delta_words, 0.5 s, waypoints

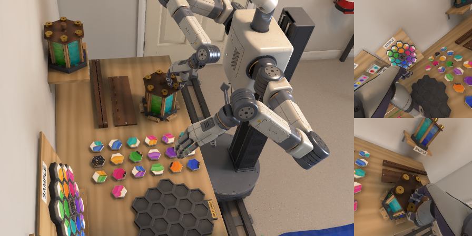R 107 1033 1119, 0 100 -1, -92 0 39, 18, tips 14 30 124, 23 63 125, 6 63 125, -10 43 56, -22 41 51. L 156 889 688, 0 100 0, 98 0 21, 96, tips 15 12 123, 21 -106 124, 4 -106 125, -13 -107 122, -28 -104 102. Base. Camera 1197, 8 74 67, 99 -11 0

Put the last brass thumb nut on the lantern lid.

R down 1 tipaway 1 cw 43 open 4t500497500i500503500m500503500r500499500l500500500 L left 1 tipaway 0 B500500500
